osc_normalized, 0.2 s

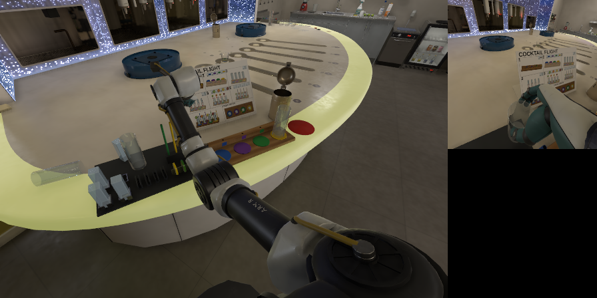R 721 -283 212, 38 33 -86, 66 -75 1, 53, tips 15 13 125, 24 80 125, 6 81 126, -10 42 56, -22 42 51. Base. Head -35 41. Camera 67 -52 595, 60 -43 -67, -58 -81 1

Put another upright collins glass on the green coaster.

[-0.145, -0.268, 0.027, 0.004, -0.005, -0.127, 0.21, 0.000, 0.000, 0.000, 0.000, 0.000, 0.000, 0.000, 0.000, 0.000, 0.000, 0.000, 0.000, 0.000, 0.000, 0.000, 0.000, 0.000, 0.000, 0.000, 0.000]
